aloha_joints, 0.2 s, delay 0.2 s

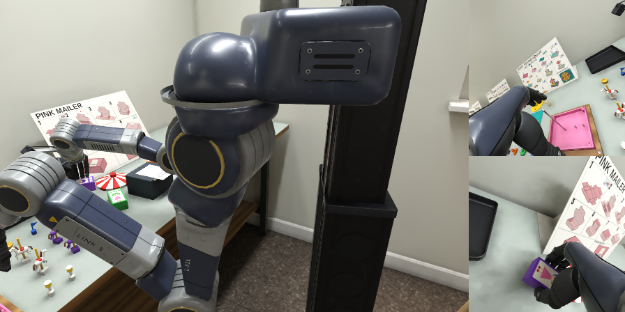R joints -5 53 -3 44 -29 -77 59, 687 -226 842, 0 0 -100, 65 -76 0, 41, tips 16 19 124, 21 75 125, 4 75 125, -12 75 121, -28 74 109. L joints -17 19 25 119 1 -80 -11, 522 218 974, 34 0 -94, -94 0 -34, 96, tips 15 12 123, 21 -104 125, 4 -106 125, -13 -107 122, -28 -104 102. Torso joints 573. Base. Camera 6 534 1324, 17 -90 -41, -98 -18 -2
[-0.302, 0.327, 0.441, 2.078, 0.024, -1.392, -0.185, 1.00, 0.015, 0.012, 0.123, 0.021, -0.104, 0.125, 0.004, -0.106, 0.125, -0.013, -0.107, 0.122, -0.028, -0.104, 0.102, -0.095, 0.917, -0.054, 0.775, -0.504, -1.336, 1.033, 0.42, 0.016, 0.019, 0.124, 0.021, 0.075, 0.125, 0.004, 0.075, 0.125, -0.012, 0.075, 0.121, -0.028, 0.074, 0.109, 0.573, 0.000, 0.000, 0.000]

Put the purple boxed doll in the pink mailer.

[-0.302, 0.327, 0.441, 2.078, 0.024, -1.392, -0.185, 1.00, 0.015, 0.013, 0.123, 0.021, -0.106, 0.124, 0.004, -0.106, 0.125, -0.013, -0.107, 0.121, -0.028, -0.104, 0.102, -0.095, 0.930, -0.052, 0.795, -0.500, -1.366, 1.013, 0.27, 0.016, 0.036, 0.121, 0.021, 0.065, 0.123, 0.004, 0.070, 0.124, -0.012, 0.073, 0.121, -0.028, 0.074, 0.109, 0.573, 0.000, 0.000, 0.000]
